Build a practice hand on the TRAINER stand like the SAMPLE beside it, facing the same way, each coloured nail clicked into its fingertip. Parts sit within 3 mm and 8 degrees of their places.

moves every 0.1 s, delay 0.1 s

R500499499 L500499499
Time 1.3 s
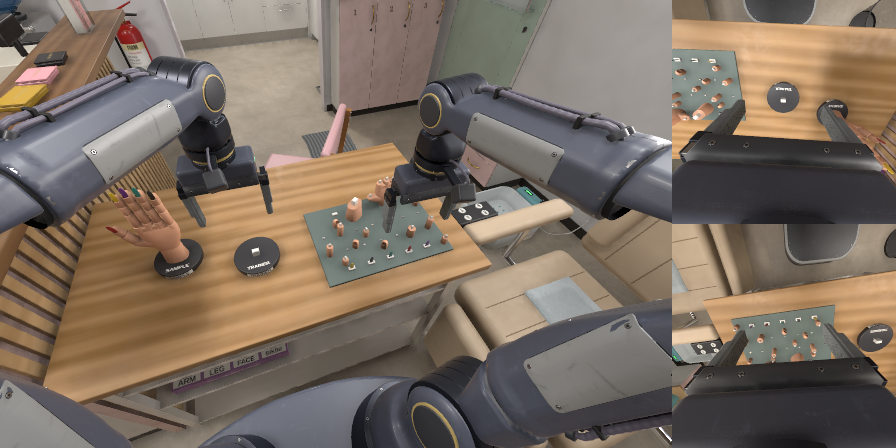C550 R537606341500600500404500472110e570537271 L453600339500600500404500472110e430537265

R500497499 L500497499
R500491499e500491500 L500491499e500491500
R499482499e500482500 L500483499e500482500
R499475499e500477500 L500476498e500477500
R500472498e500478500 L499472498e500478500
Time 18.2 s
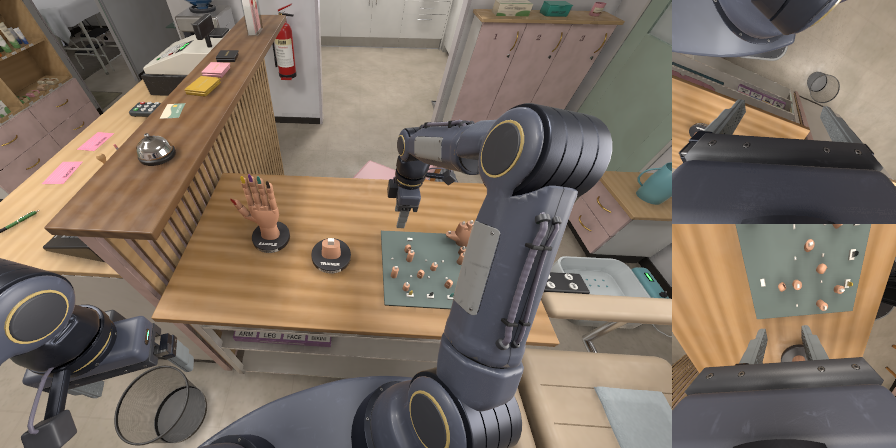C550 R542647380500600500494500400050e553547314 L430616276500600500404500472110e411548200

R565500506
R565502507
R563504506
R564506506
R560509505
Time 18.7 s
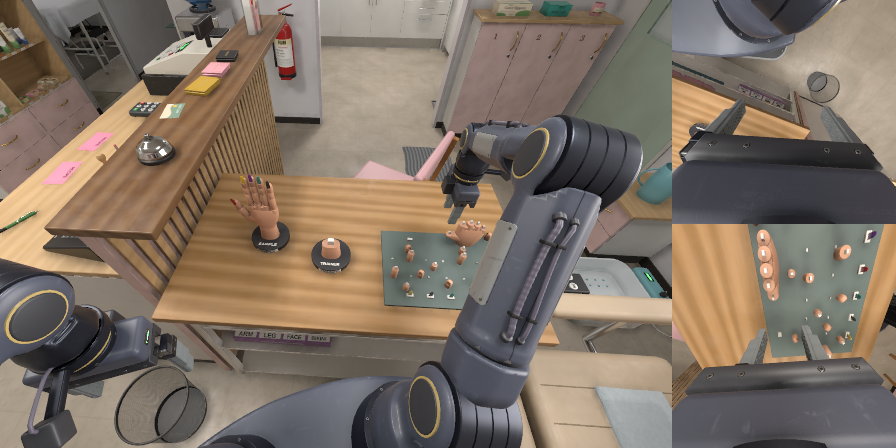C550 R580648384500600500494500400050e565552316 L430616276500600500404500472110e411548200

R550512504
R540514503
R524513502
R511511501
R502506500
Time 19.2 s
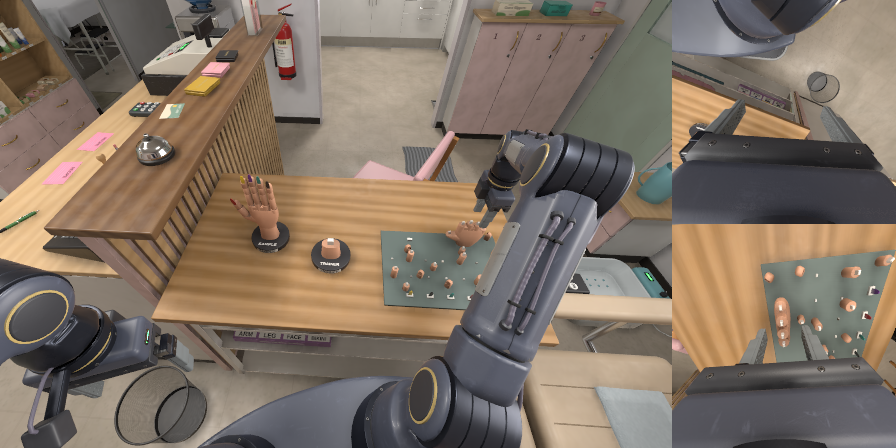C550 R601655386500600500494500400050e574561321 L430615276500600500404500472110e410548200

hold
hold
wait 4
R499498498
hold
hold
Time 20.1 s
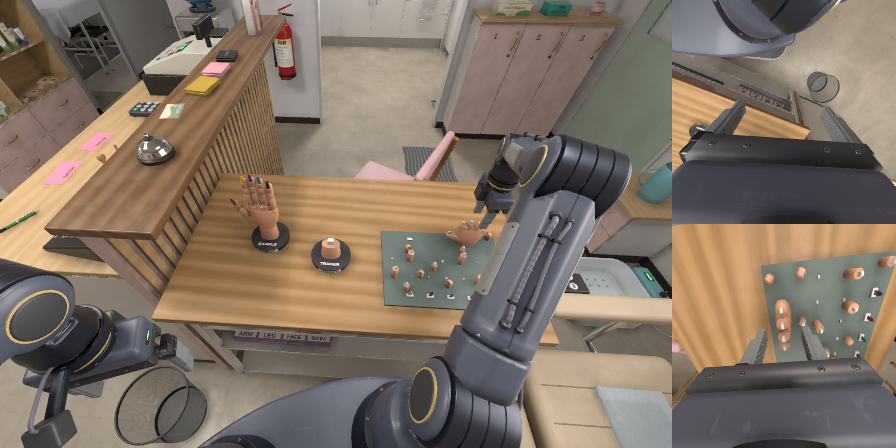C550 R601656387500600500493500400050e574562322 L430615276500600500404500472110e410548200

hold
R499505500
R497513500
R495523500
R494531500
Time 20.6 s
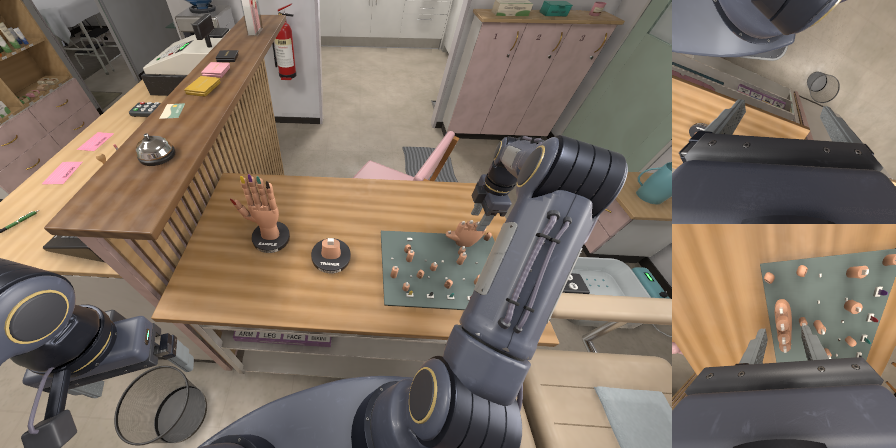C550 R600659387500600500493500400050e574563322 L430615276500600500404500472110e411548200

R496533500e499515513
R498531499
R499522499
R499514499
hold
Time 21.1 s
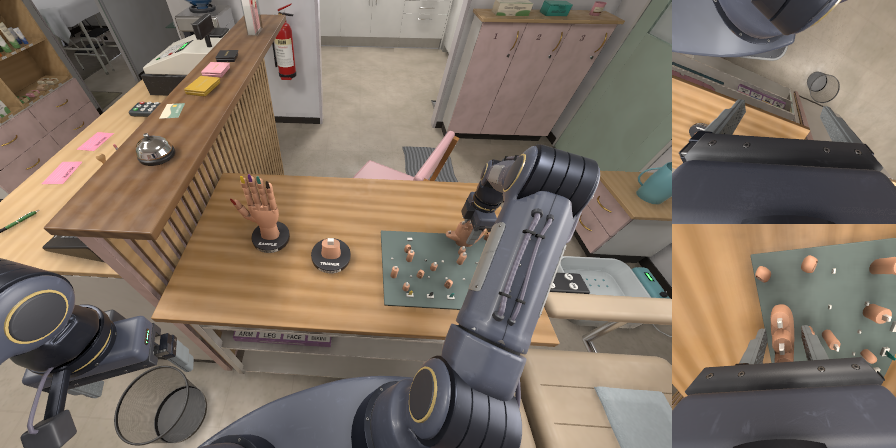C550 R599675387500600500493500400050e574570328 L430615275500600500404500472110e410548200

R500500499
R500499499
R500499499500500501460
R500499499500500501460
R500499499500500500460
R500499499500500499460
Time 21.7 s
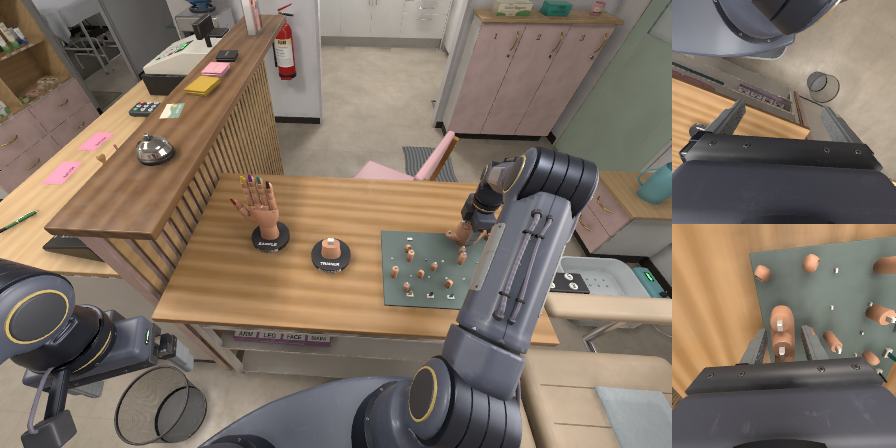C550 R599676387499600500493500400043e575571328 L430615276500600500404500472110e410548200

R500499499500500500468
hold
hold
hold
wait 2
R499491499
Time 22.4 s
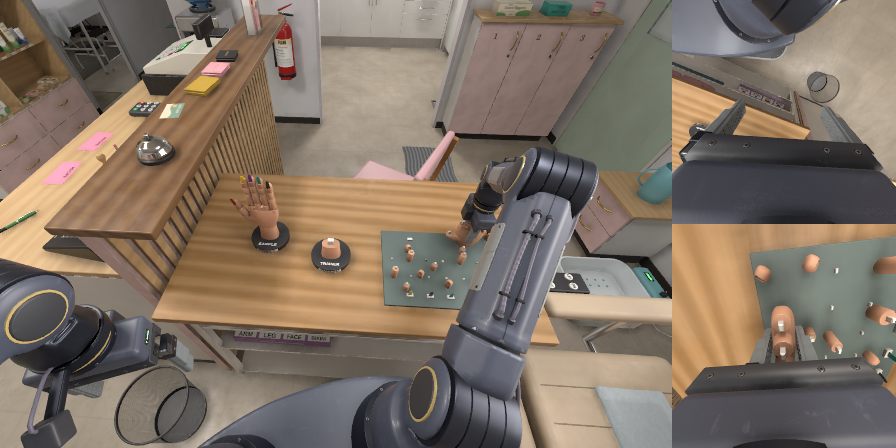C550 R599676387499600500493500400032e575571329 L430615276500600500404500472110e411548200

R496481498
R482468497
R466460495
R450460494
R441468492
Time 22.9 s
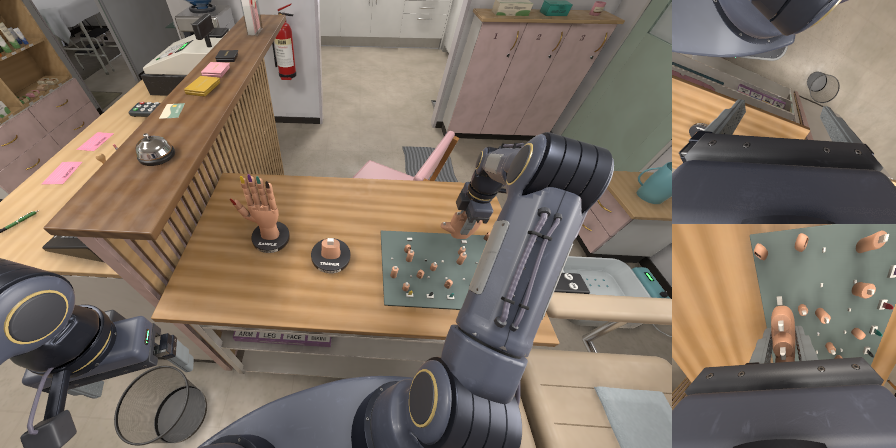C550 R589662386500600500493500400032e571563324 L430615275500600500404500472110e410548200

R437475492
R436478492
R434481491
R433484491
R434487492e473490494
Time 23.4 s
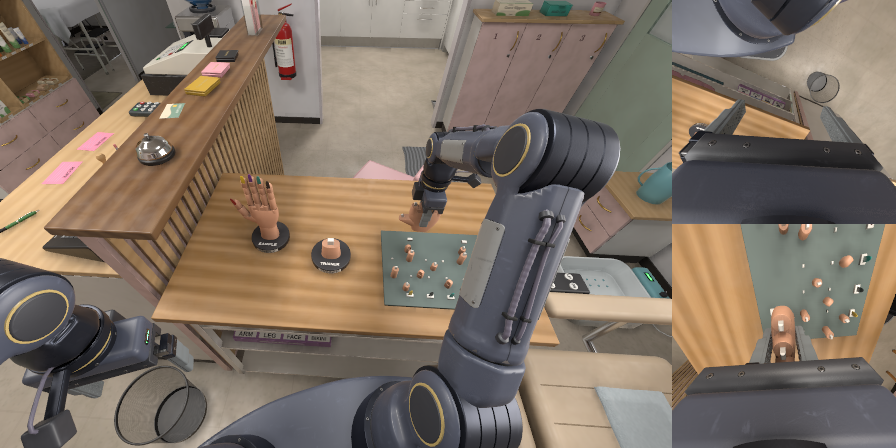C550 R555650382500600500493500400032e558550316 L430615275500600500404500472110e411548200

R432488492
R433490491
R432492491
R433495491
R435497492
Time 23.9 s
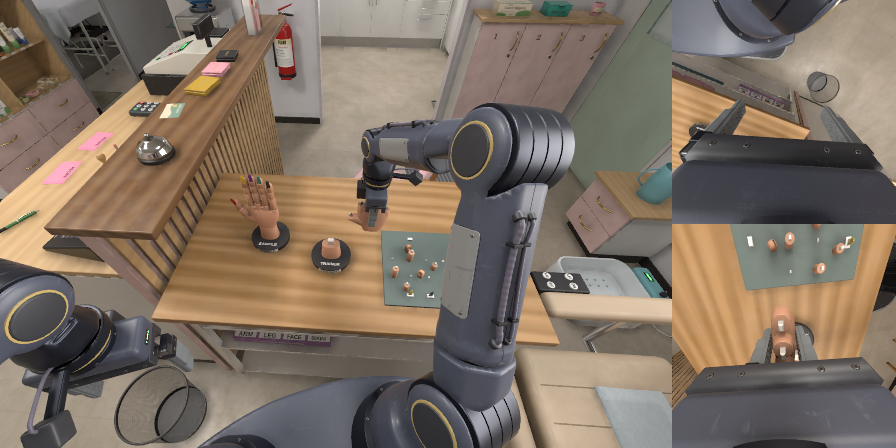C550 R519646378500600500493500400032e544547315 L430615275500600500404500472110e411548200

R444501493
R454505494
R471509495
R487510498
R498506499
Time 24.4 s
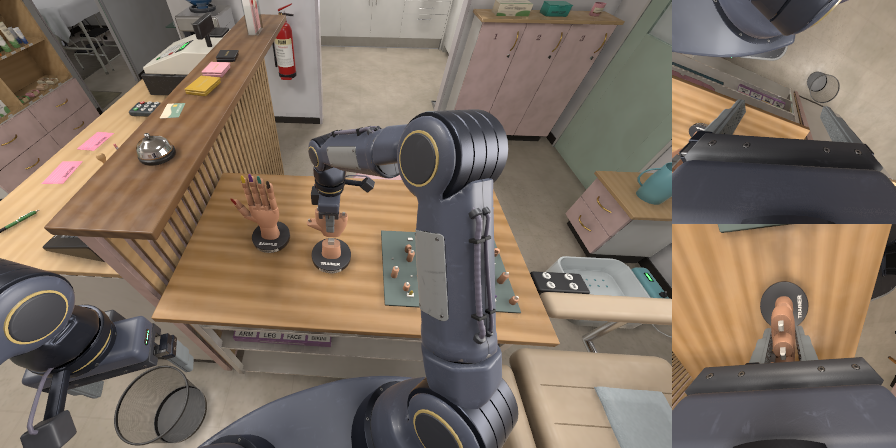C550 R495649375500600500493500400032e531550317 L430615275500600500404500472110e411548200

hold
hold
hold
hold
hold
hold
R501499499
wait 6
R501502500
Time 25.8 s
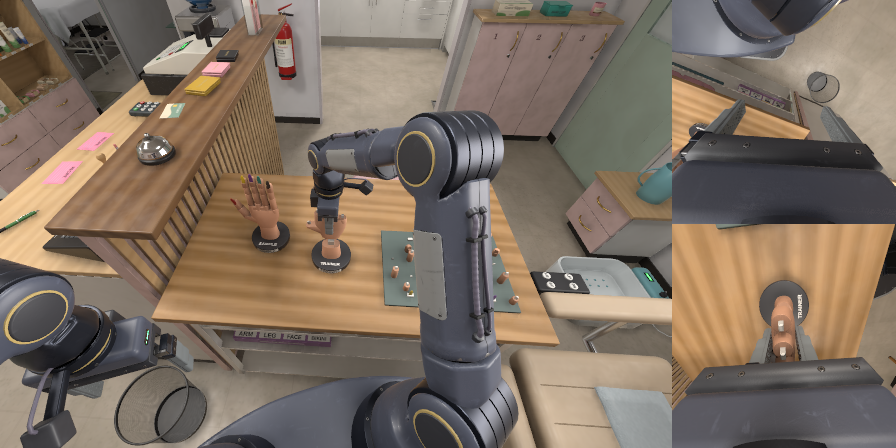C550 R495650375500600500493500400032e530551318 L430615275500600500404500472110e411548200

R501507500501499500500
R501512499
R501514499
R501515499
R500514499
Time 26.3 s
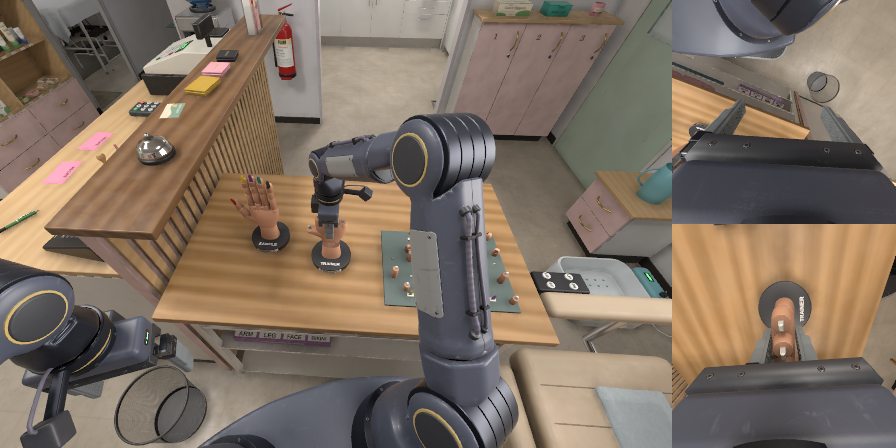C550 R495656375500600500494500400032e529552320 L430615275500600500404500472110e411548200

R501511500
R501507500
hold
hold
hold
R501501500500500500512
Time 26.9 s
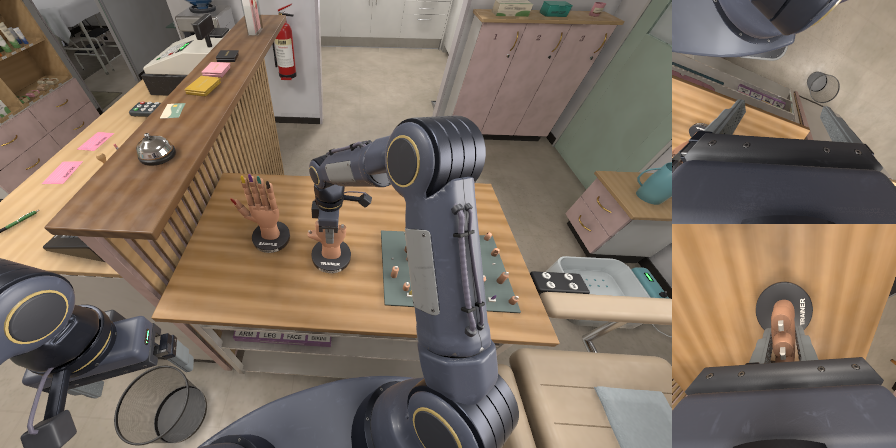C549 R495660375500600500494500400032e528554322 L430615276500600500404500472110e411548200

hold
hold
hold
hold
hold
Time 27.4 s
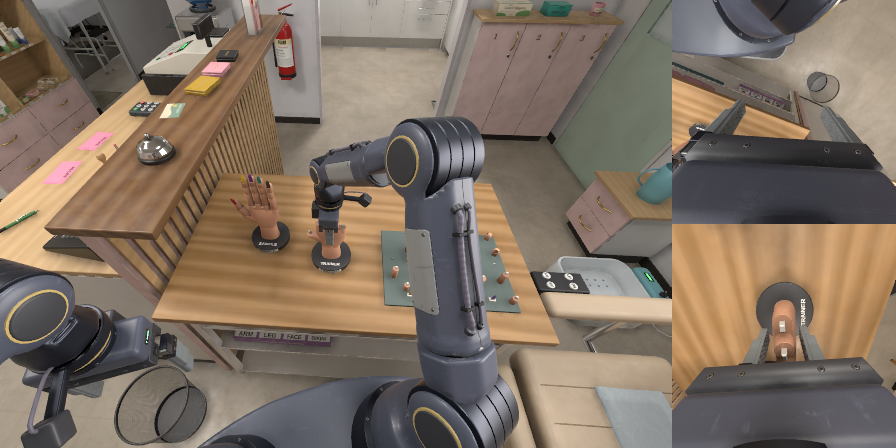C550 R495661375500600500494500400044e528555322 L430615276500600500404500472110e411548200

hold
R500499499
hold
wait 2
R501492499
R501482499
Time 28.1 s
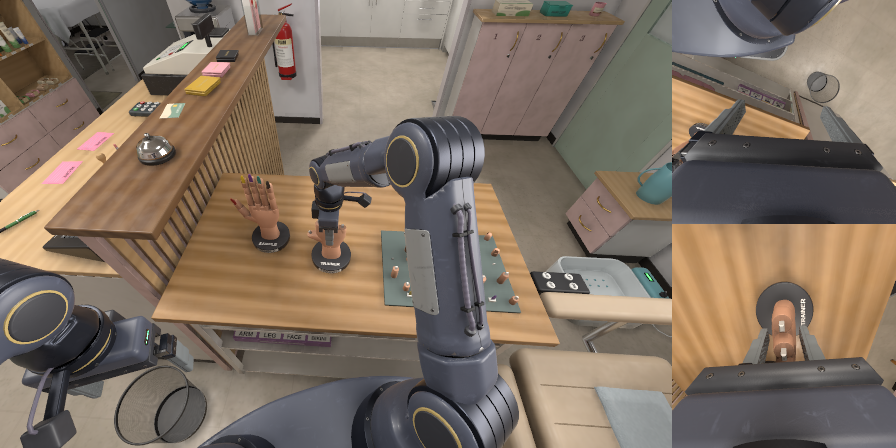C550 R495660375500600500494500400044e528554322 L430615275500600500404500472110e411548200

R501468499
R503459498
R515459496
R530467493e520483479
R548480489500499499500
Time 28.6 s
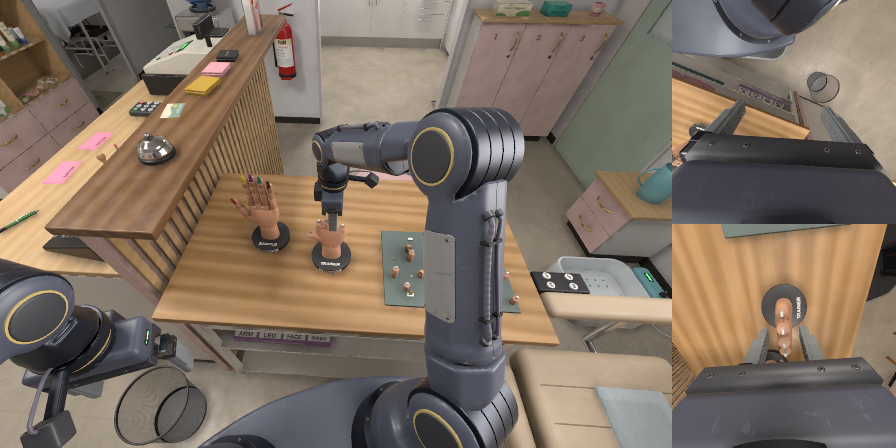C550 R499643374500600500494500400044e533548316 L430615275500600500404500472110e411548200

R559490486500499500491
R564499485500499500500
R564504484
R562508484500499500500
R563510485500498500500
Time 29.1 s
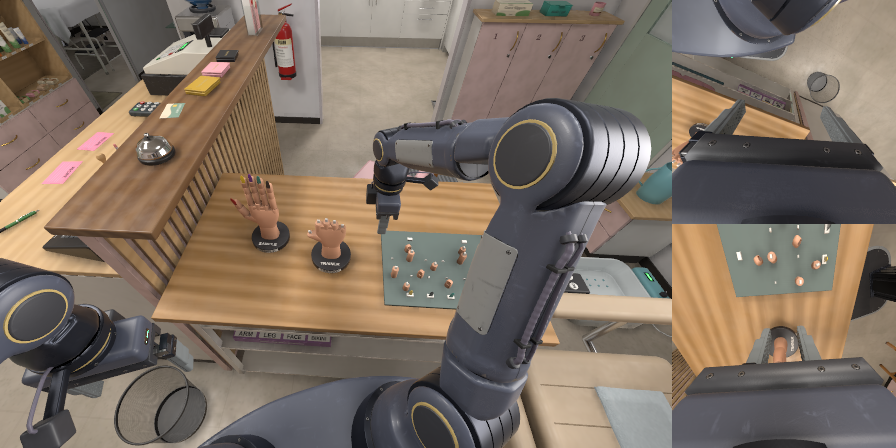C550 R530640367500600500496500400035e550541304 L430615276500600500404500472110e411548200

R564512485
R563514485500499499500
R560516485500499499500
R562519485
R561521486500499500500
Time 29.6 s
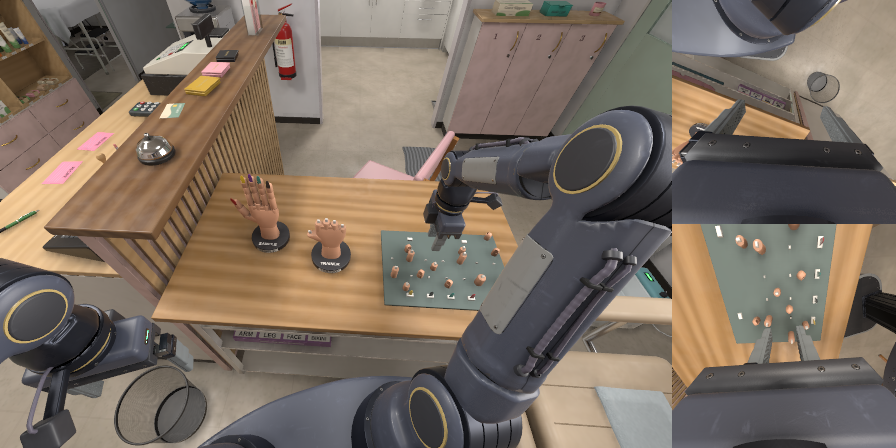C549 R564648359500600500498500400035e562541298 L430615276500600500404500472110e411548200

R559523486
R557525487500499499500
R554527488500499499500
R544529489500499500500
R532529491
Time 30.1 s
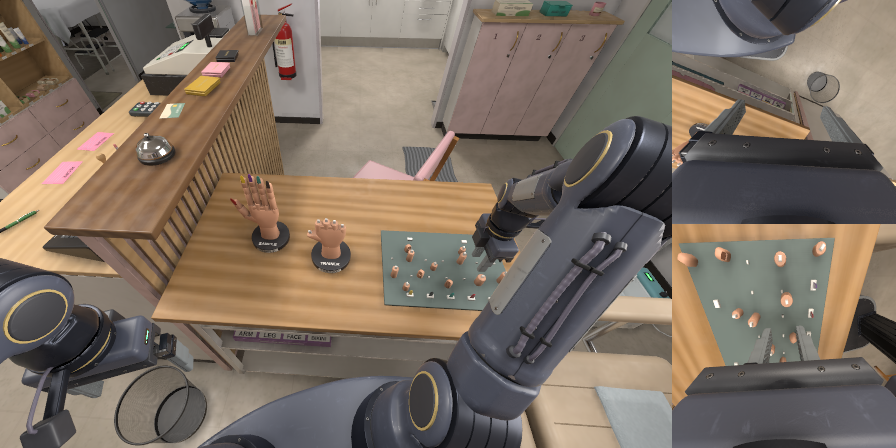C549 R594662353500600500500500400035e570546303 L430615276500600500404500472110e411548200

R517522496
R506515498
R501507499
hold
hold
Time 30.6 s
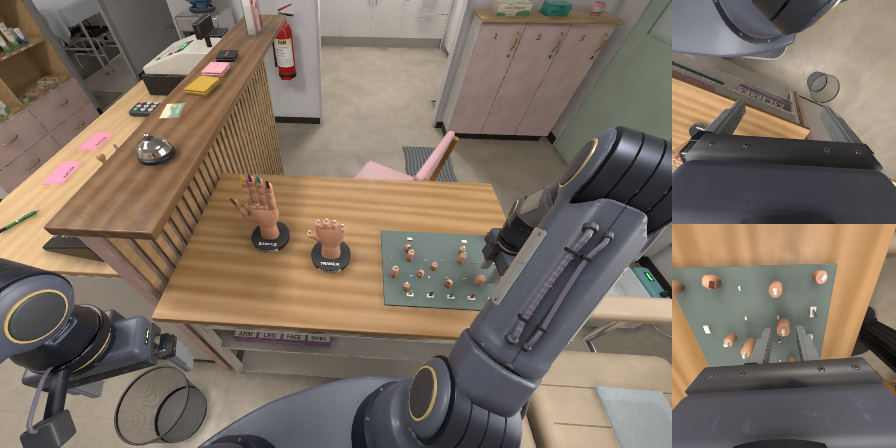C550 R601671351500600500500500400035e575552308 L430615276500600500404500472110e410548200

hold
hold
hold
R498499500
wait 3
R499501499500503500500
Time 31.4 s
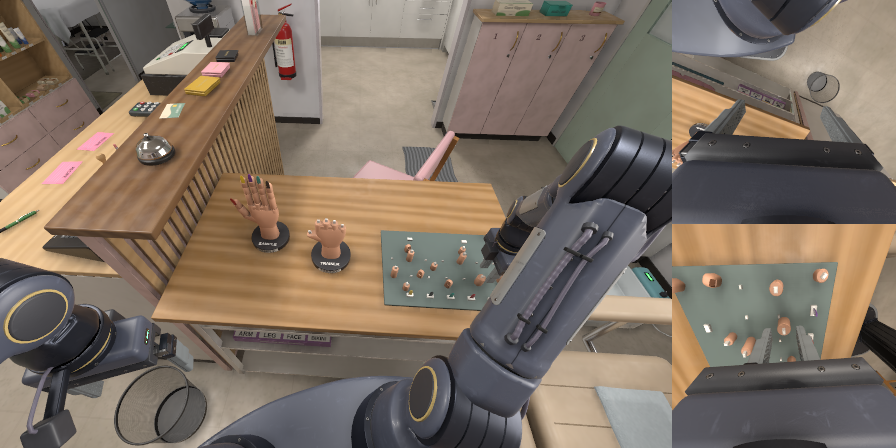C550 R600671351500600500500500400035e575552308 L430615276500600500404500472110e410548200

R498504499500507500500
R497506500500512500500
R497506501500516500500e493502509
R497506501500517500500
R497507500500514499500
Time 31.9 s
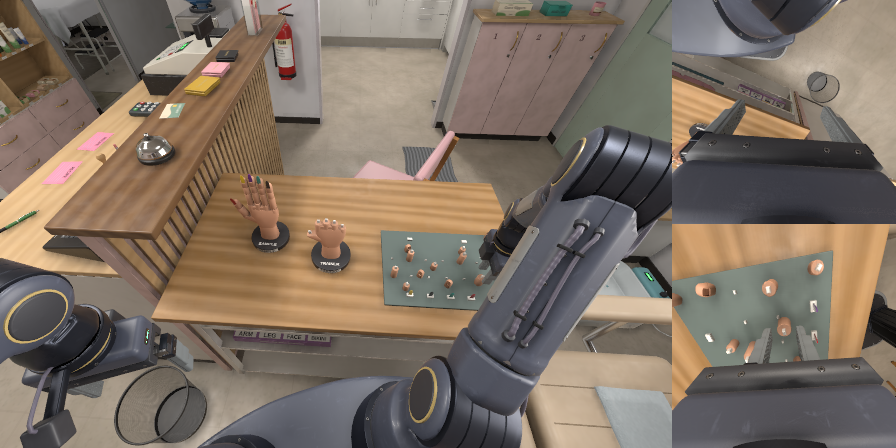C549 R599673352500600500484500401035e574553311 L430615276500600500404500472110e410548200

R498511499500508499500
R499515499500503500500
R500514499
R500509500
R499504500
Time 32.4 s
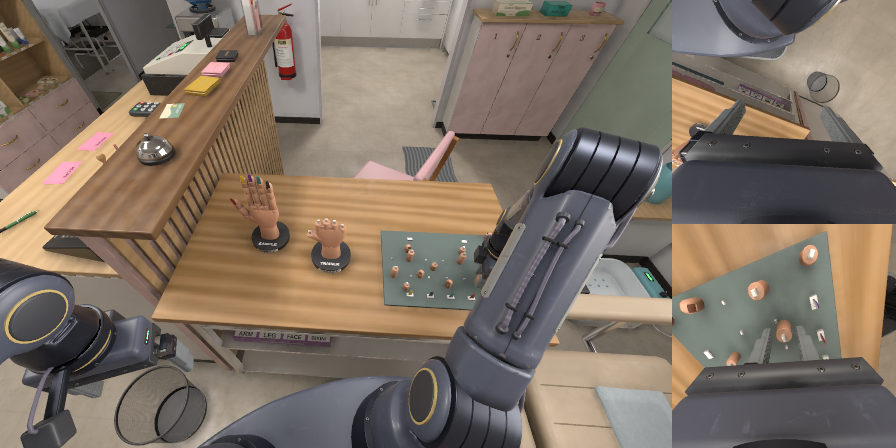C550 R598680352500600500470500405035e573556316 L430615276500600500404500472110e410548200

R500501499
hold
R500499499501500500466
hold
hold
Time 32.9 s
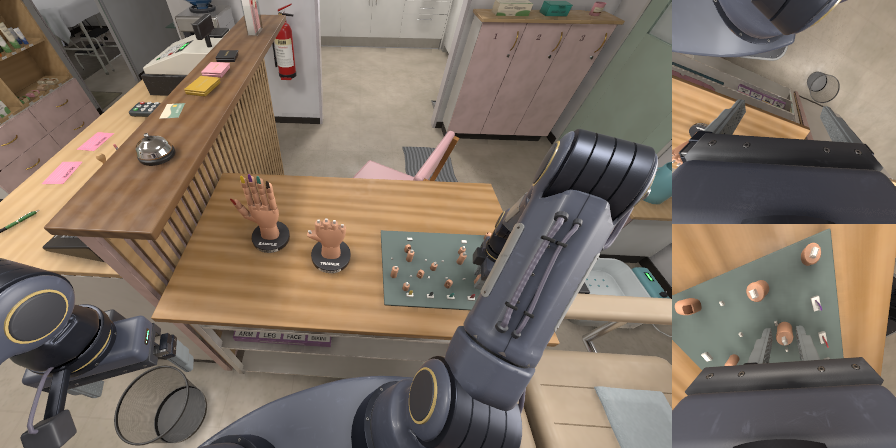C550 R598681352500600500470500405035e574557316 L430615276500600500404500472110e411548200

hold
hold
hold
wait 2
R498492499
R493484500
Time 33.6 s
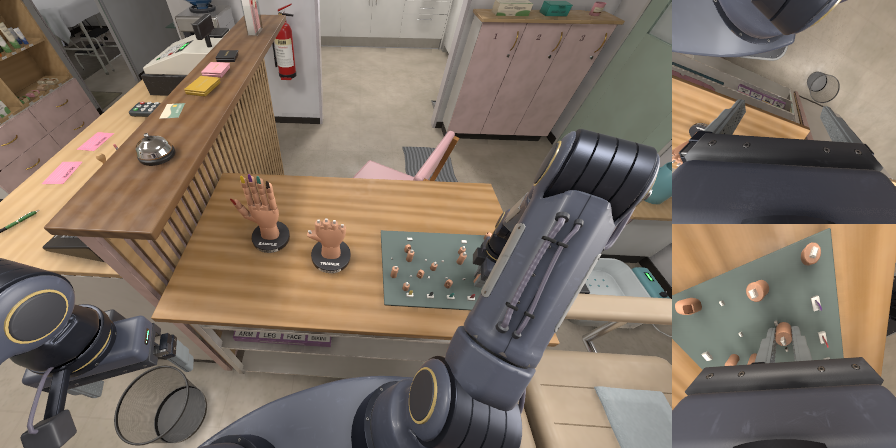C550 R598681352500600500470501405022e574557316 L430615276500600500404500472110e411548200

R478477503
R461473506
R449470509500501500500
R443470510
R443472509499501500500
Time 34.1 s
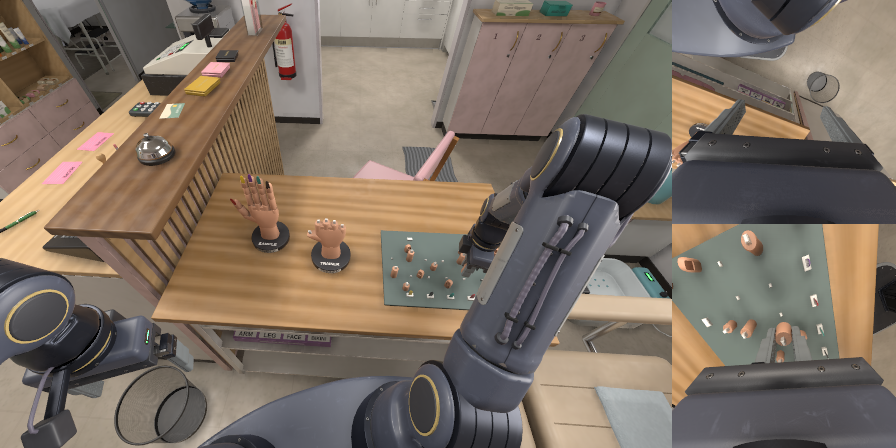C550 R583669355500600501470501405022e565548310 L430615276500600500404500472110e411548200

R442472509499501500500
R442473510500502498500
R442474510500502496500e471491493
R441475511500501494500e467493496
R443476510500501493500e466496499
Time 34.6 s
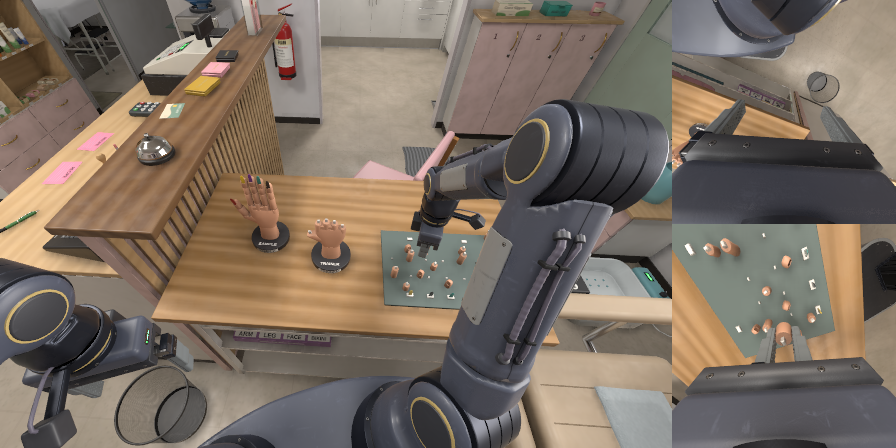C549 R552654360504600500467501405022e551541304 L430615276500600500404500472110e411548200

R443477510500502492500
R443477510500502490500
R441478511500502490500
R440479511500502490500
R442482511500502491500
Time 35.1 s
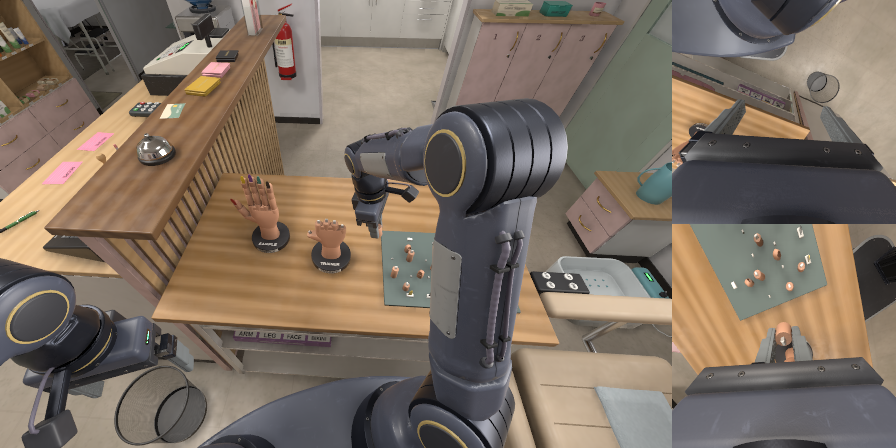C549 R521642366520598500465507407022e531542305 L430616276500600500404500472110e411548200

R441483511500502491500
R439486511500501492500
R438491511500501493500
R444501512500501496500
R454511510500501498500
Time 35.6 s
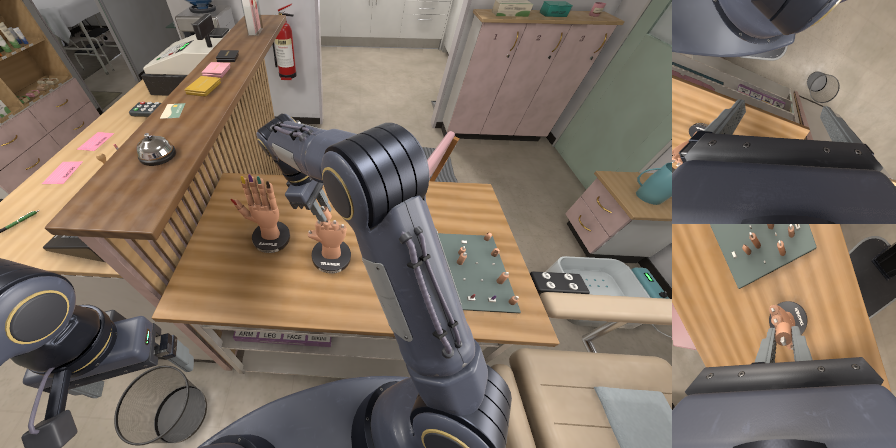C550 R489634372536593498464512408022e506553311 L430616276500600500404500472110e411548200

R471522508
R488529504e484520506
R501525502e493509502
R505516500e499503501
hold
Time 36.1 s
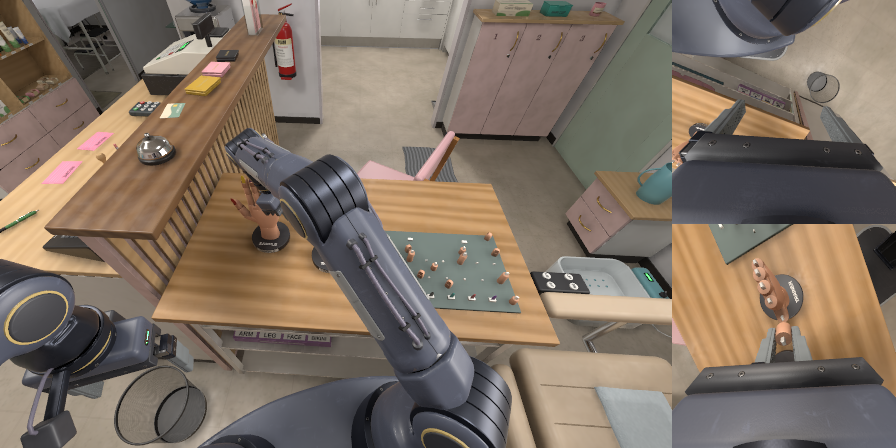C550 R475645376538592498463513408022e495566316 L430615275500600500404500472110e411548200

R502502499
hold
hold
R502499500
hold
R502499500
